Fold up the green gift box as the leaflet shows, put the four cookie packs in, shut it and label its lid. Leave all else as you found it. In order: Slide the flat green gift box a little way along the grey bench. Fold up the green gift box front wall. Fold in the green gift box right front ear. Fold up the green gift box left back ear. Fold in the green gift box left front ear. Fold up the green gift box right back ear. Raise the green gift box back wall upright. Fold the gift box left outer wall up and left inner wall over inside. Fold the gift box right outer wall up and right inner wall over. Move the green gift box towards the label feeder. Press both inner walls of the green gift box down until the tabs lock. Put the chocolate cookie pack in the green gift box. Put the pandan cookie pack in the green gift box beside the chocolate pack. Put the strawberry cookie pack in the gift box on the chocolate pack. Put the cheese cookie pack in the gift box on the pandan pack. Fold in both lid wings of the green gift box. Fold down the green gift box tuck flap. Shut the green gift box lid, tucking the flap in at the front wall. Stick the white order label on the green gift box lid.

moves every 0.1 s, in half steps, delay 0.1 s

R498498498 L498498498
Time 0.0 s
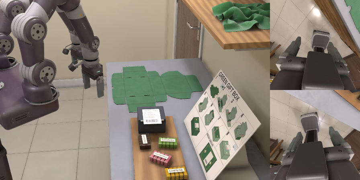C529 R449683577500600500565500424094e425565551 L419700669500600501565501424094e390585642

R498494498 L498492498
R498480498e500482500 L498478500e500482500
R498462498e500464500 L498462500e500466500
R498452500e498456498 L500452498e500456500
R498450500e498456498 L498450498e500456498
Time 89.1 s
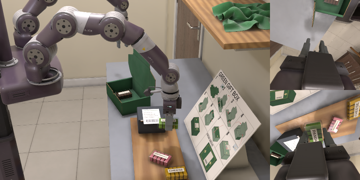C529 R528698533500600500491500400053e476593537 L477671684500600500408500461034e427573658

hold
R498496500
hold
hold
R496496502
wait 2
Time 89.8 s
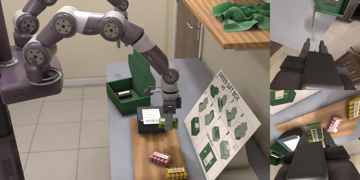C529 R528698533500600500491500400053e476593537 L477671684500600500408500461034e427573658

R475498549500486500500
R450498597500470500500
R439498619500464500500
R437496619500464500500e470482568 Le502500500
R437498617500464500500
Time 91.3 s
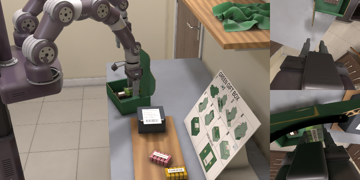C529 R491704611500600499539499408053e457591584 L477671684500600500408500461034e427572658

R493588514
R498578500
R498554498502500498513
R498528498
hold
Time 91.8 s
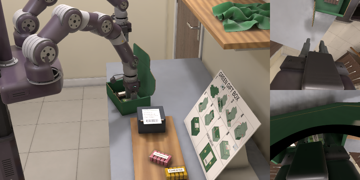C529 R488724617500600500539500408066e458609590 L477672684500600500408500461034e427572658

hold
R498490498
R498454496
R500414494
R503396486
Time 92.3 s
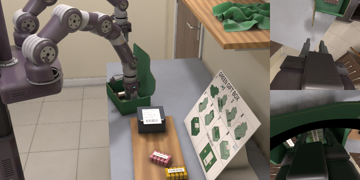C529 R488718617501600500539500408066e457601588 L477672684500600500408500461034e427572658

R508400472500500500503
R522432433
R536468398498500502500
R545484380
R543486378498502502504
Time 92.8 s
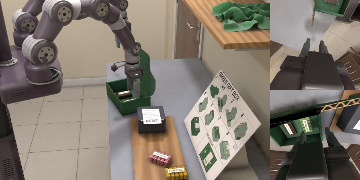C529 R493701604501600501539500408069e458588579 L476671685500600500408500461034e427573658

R539486376498508500500
R537490376498516500500e518494427 Le502502502
R533496374498530500500
R529500371498540500500
R527502373498544500500
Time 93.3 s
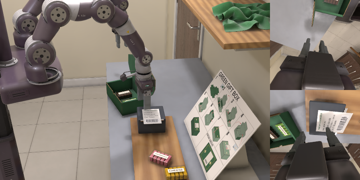C529 R504698572500600501527501404073e464584559 L477671684500600500408500461034e427572658

R529502373498546500500
R529502373498546500500
R527502373498544500500
R527502371498546498500
R525502375498546498500
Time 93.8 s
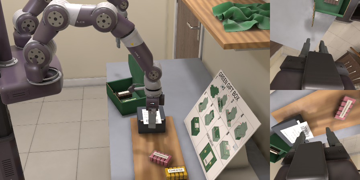C529 R513699538500600501486501401073e469587539 L477671684500600500408500461034e427572658

R527500379498544500500
R525500387498540500500
R514500427498524500500
R504498468498510500500
R498498492
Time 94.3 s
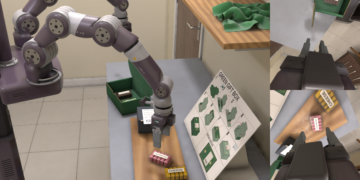C529 R519700510500600501452501412073e472593523 L477671684500600500408500461034e427572658

hold
hold
hold
R494534500
R490566499498502500500
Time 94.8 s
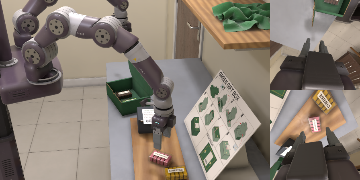C529 R520701508500600500451500413073e473595522 L477671684500600500408500461034e427572658

R492572500
R496564502500500498500
R498560502
R498554500500500498497
R496532500
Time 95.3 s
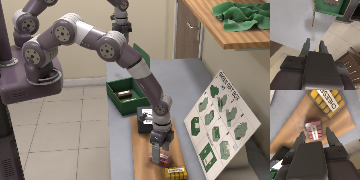C529 R518720508500600500451500413072e476610521 L477671684500600500408500461034e427572658

R496508502500500500497
hold
R498496502500500498497
hold
R498498500500500500497
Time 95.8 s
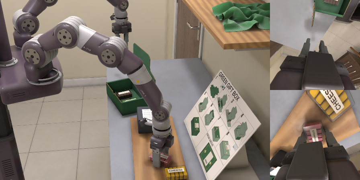C529 R518723509500600500450500413064e476611521 L477671684500600500408500461034e427572658

hold
R498498500500500500497
hold
R496496502498500500497
hold
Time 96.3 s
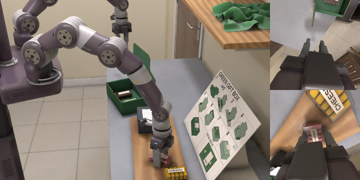C529 R518723508500600500450500413058e476611521 L477671684500600500408500461034e427572658

R498498500500500500497
R498498500
R498490500500500500497
R498450502500500498497
R498406502500500498497
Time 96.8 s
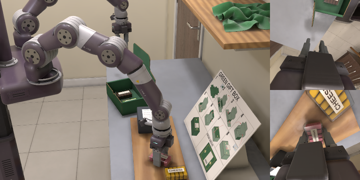C529 R518722508500600500450500413054e476610521 L477671684500600500408500461034e427572658

R496386502500500500500
R494392502500500502497
R496430502
R498470500
hold
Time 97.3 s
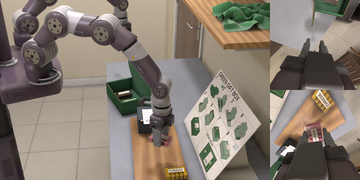C529 R518698509501600500450500413053e471591523 L476671684500600500408500461034e427572658

R500496500500500500497
hold
hold
hold
hold
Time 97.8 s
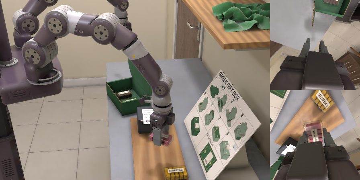C529 R518698508500600500451500413053e471590523 L477671684500600500408500461034e427572658

R487498555500480500500
R477498613500458500500
R470496636500450500500
R470496636500450500500
R470498633502450500500
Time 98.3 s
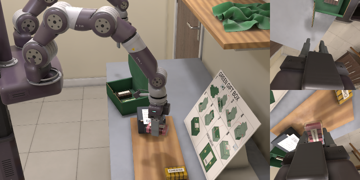C529 R515698527500600499473499404053e470586534 L477671684500600500408500461034e427573658

R472500631502450502500e486498575 Le504502500
R472500633502448502500
R472498631502450500500
R468498632502454500500
R466498632502458500500
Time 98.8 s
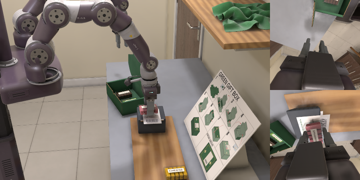C529 R508698563500600499520499402053e466585554 L477671684500600500408500461034e427572658

R458502630502474500500
R451504623
R447506625
R445506623
R445506625
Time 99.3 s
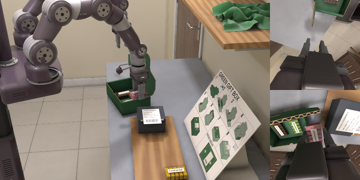C529 R495699601500600499539499408053e458587579 L477671684500600500408500461034e427572658

R445506623
R445510621
R449518615
R461546588
R475572557
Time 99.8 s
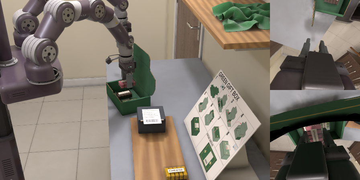C529 R482704633500600499539499408053e450599597 L477671684500600500408500461034e427572658

R489572525
R496556506502500500513
R500530498
hold
R498498498
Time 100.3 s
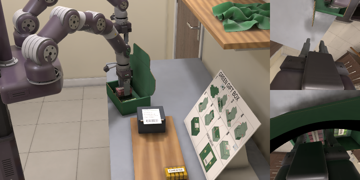C529 R480718639500600499539499408066e450610600 L477672684500600500408500461034e427572658

R498492498
R498466498
R500438496
R503428486
R510432469500500500503
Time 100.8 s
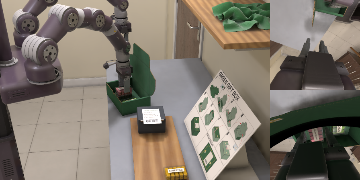C529 R479712639500600500539500408066e450604599 L477672685500600500408500461034e427572658

R524454431
R540476394
R547488377
R547490373
R547490373
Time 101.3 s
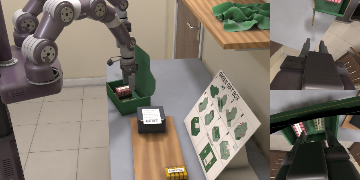C529 R487701619500600501539500408069e454590587 L477672684500600500408500461034e427572658

R545490374498500500504e528486430 Le502502500
R545490374e526490427
R545492374
R545496372498504500500
R541498372498508500500
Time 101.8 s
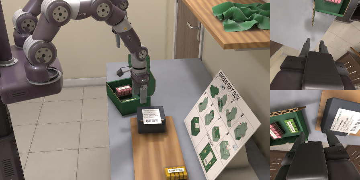C529 R500699585500600501539501408073e462585567 L477671684500600500408500461034e427572658

R540500370498510500500
R538502370498512500500
R538502370496512498500
R539500372496512498500
R539500372498512500500
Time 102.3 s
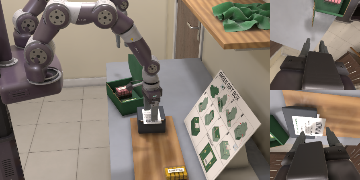C529 R513699548500600501529500404073e469587543 L477671684500600500408500461034e427572658

R539502374498512500500
R537502372498510500500
R537500372498510500500
R538500370498512498500
R537502374498512498500
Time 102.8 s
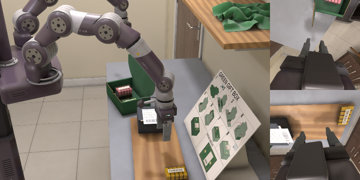C529 R523699517499600501520501402073e474593527 L477671684500600500408500461034e427572658

R537500378498512500500
R533500388498510500500e515558441
R520500429496506498500e512534463 Le504502502
R508500468e507514484 Le502506500
hold
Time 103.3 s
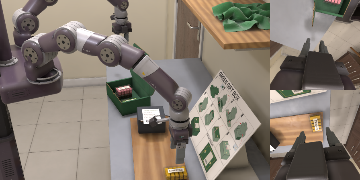C529 R532700487500600500511500401073e477606511 L477671684500600500408500461034e427572658

hold
hold
hold
R496534502
R492566504500502500500
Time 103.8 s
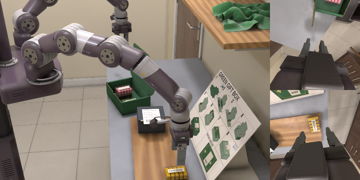C529 R532701487501600499511499401073e478608511 L477671684500600500408500461034e427572658

R492574504
R496566502
R498558502
R498552502500500498497
R498530500
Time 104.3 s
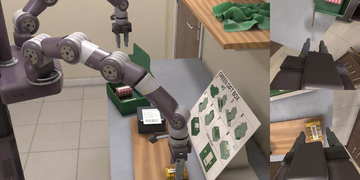C529 R531719487500600500510500401073e479622511 L477671684500600500408500461034e427572658

R496508500500500500497
hold
R498496502500500500497
hold
R498498502500500498497
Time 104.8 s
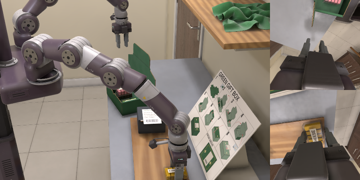C529 R531723487500600500510500401064e478626511 L477671684500600500408500461034e427572658

hold
R496496500500500500497
hold
R498498502500500500497
R498498502
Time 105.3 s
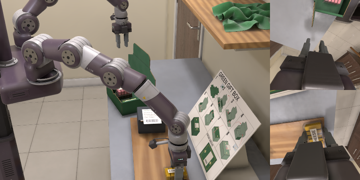C529 R531723487500600500510500401056e478626510 L477671684500600500408500461034e427572658

R496498502500500500497
hold
R496490502
R498450502e506444498 Le502504500
R498404500
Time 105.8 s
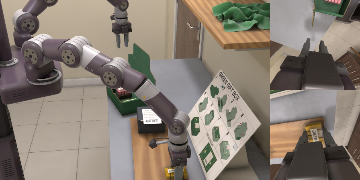C529 R531721487500600500510500401055e478626510 L477671684500600500408500461034e427572658

R496384502
R494394504
R496432502
R498468500
R498490500
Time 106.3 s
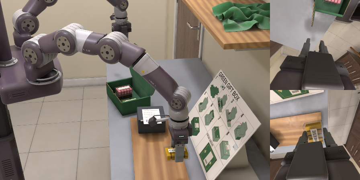C529 R531698487500600500510500401055e478603511 L477671684500600500408500461034e427572658

hold
hold
hold
hold
hold
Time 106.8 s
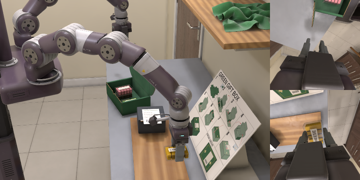C529 R531698487500600500510500401055e478602511 L477671684500600500408500461034e427572658

R483496555500494500500
R468496610500490500500
R458494632498488500500
R456496634500488500500
R458498630502488500500
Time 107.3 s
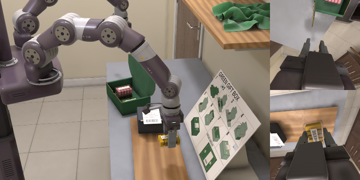C529 R524698513500600499519499402055e476590525 L477672684500600500408500461034e427572658

R461498628502488500500
R461498628502488500500
R460498630502488500500
R460498632502488500500
R460498630500488500500
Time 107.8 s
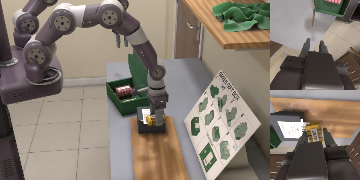C529 R514698548501600500530499404055e473582546 L477671684500600500408500461034e427572658

R458498630500488502500
R458498632502488502500
R456502630504490500500
R455504626502494500500
R449508623502496500500
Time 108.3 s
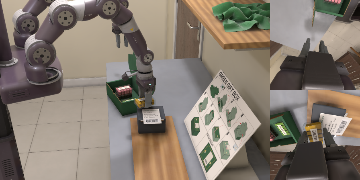C529 R503699583501600499538499408055e467582568 L477671684500600500408500461034e427572658

R445510625
R447514623
R449522617
R461548590
R475572559
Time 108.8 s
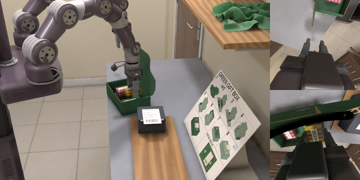C529 R490706613501600499539499408055e459590588 L477671685500600500408500461034e427572658

R488574527
R498558508502500500510
R498530500
R498506498
hold
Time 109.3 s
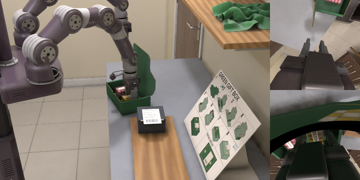C529 R488718617500600499539499408065e460601592 L477671684500600500408500461034e427572658

R498494498
R500466498
R500436498502500498500
R503424488506500492500
R503426478515500485497
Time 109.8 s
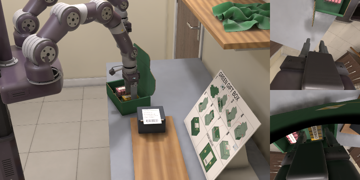C529 R489707617503600502539501408065e458591589 L477672685500600500408500461034e427572658

R497434478534500464500
R489442481549500445497
R483438483558500435500
R489440479554494437497
R525452449527462457500
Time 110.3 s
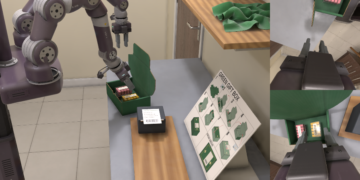C529 R487692612543582538544518412056e449577579 L476671684500600500408500461034e427572658

R561466419491430475497 L502500496
R577474408479418481500 L517504477504500494500
R577474408481416481497 L530506458507500490500
R568474434491420485500 L531506454505500490500
R560472465496424494497 L525506457503500490500
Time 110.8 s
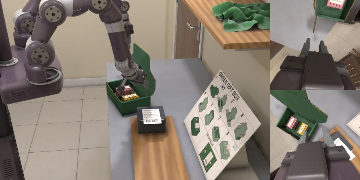C529 R503682592526575561591502459050e462574554 L481673679504600503408505461034e428572655

R557474489498424498500 L522504465503500490500
R562482508498414500497 L513502481
R559494517498412500500
R535502512498440500497 L500500500
R512500507500472500500
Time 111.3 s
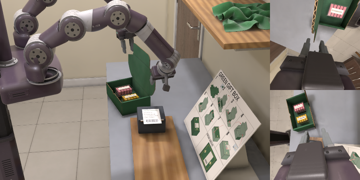C529 R520678591475575561593502536041e481590550 L486674673509599504408510461034e430572650

R498496504502492498497
hold
R496498502502502498497
hold
R500500502500500500497
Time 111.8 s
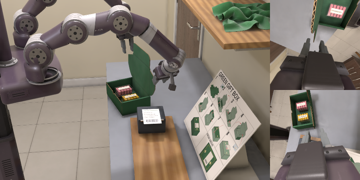C529 R520678592474574562592500539035e481591550 L485674672510599504408510461034e429572650

R498498500
R494500502500500500495 L496500500500500500497
R485514517500502500500 L498518502498500504500
R478532535500504500500 L500538504495502510495
R475540545500506500500 L502548506495502514500
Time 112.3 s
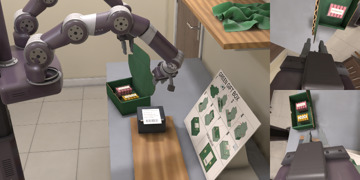C529 R518682596474574562593501538027e481593552 L486678673506600502408506462028e432576652

R476540541500506500488 L502546506495502514488
R482526527 L500532502
R491510510500502498484 L496514500498500502484
R494500502
R496500500500500500500
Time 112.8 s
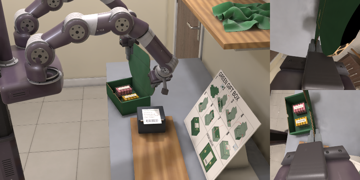C529 R515688602476574562594501535006e481595556 L486686674499600499407499462006e436584654

hold
R498498502500506500500 L498500498500494500500
R486498501500536498500 L484500491502462500500
R472498500498568498500 L471500480502428500500
R460498504498584500500 L466500470502414500500
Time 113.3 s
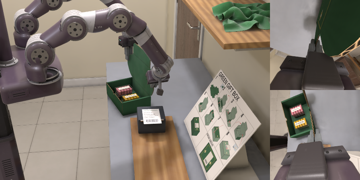C529 R514688602489574566599500517006e479591555 L485685673499600500416499445006e435583653

R457498508498586502500 L470500464500410502500
R461498512500582502500 L478500463500414502500
R465500514500580502500 L484500463500416502500
R469500518502576502500 L488500461500420500500
R471498520504574500500 L492502461500420500500
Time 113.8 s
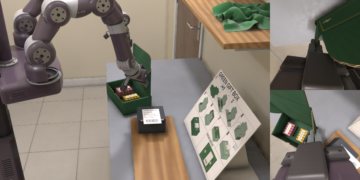C529 R505688604539575553581500441006e463579562 L479685664499600500483500402006e433577649

R475500525504574496500 L498502462500422498500
R476500527504574494500 L500504462500420494500
R475504521509564488500 L498508464501430488510
R474514506513536475500 L486518473503454474503
R472520494516510463500 L477524481508478462500
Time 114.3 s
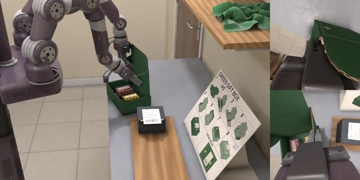C529 R499690608572566521528501404006e445583584 L478688654510599504551498414015e431574642

R476518493514500467500 L477520487508492464500
R486516495511498477500 L484512491503498474500
R488514495509498480500 L486512493501502478500
R488514497507498480500 L486512493503502478500
R488516497507496478500 L486514493505500478500
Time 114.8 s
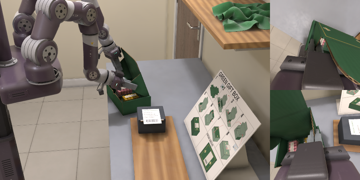C529 R495693606585546527529503404006e443596588 L474692651534594507552488415009e426574640

R490518495507494478500 L484518491505502478500
R490518493507494478500 L487520489503504476500
R490518495507494476500 L484520491505504476500
R492514496507494480500 L474500495509508482514
L456462495514520495500
